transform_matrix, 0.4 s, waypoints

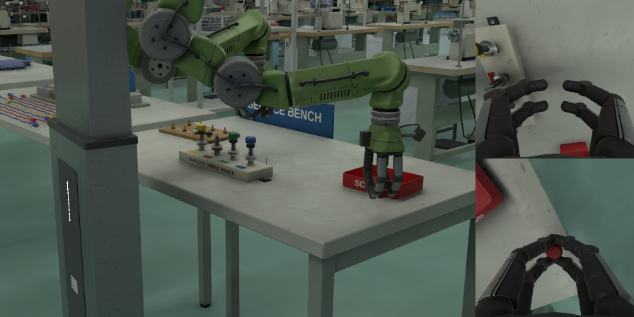R 394 -368 874, 0 0 -100, -29 -96 0, 0, tips 19 -3 146, 18 4 146, -18 2 146, -18 -4 146. L 418 189 936, 1 1 -100, 100 3 1, 20, tips 18 18 131, 18 -18 131, -18 -18 131, -18 18 131. Base. Camera -567 -1415 1313, 49 84 -25, 86 -50 0
right matrix: 0.956 -0.295 -0.004 0.394 -0.295 -0.956 0.000 -0.368 -0.004 0.001 -1.000 0.874; gripper: 0.000; thumb: 0.019 -0.003 0.146; index: 0.018 0.004 0.146; middle: -0.018 0.002 0.146; ring: -0.018 -0.004 0.146
left matrix: -0.029 1.000 0.009 0.418 1.000 0.029 0.007 0.189 0.006 0.009 -1.000 0.936; gripper: 0.020; thumb: 0.018 0.018 0.131; index: 0.018 -0.018 0.131; middle: -0.018 -0.018 0.131; ring: -0.018 0.018 0.131
base: 0.000 0.000 0.000

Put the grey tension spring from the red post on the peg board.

right matrix: 0.956 -0.295 -0.002 0.394 -0.295 -0.956 0.000 -0.368 -0.002 0.001 -1.000 0.875; thumb: 0.018 0.003 0.143; index: 0.018 -0.005 0.142; middle: -0.018 -0.005 0.142; ring: -0.018 0.005 0.142
left matrix: 0.158 0.987 0.006 0.304 0.987 -0.158 0.000 0.161 0.001 0.006 -1.000 0.946; ring: -0.018 0.018 0.130
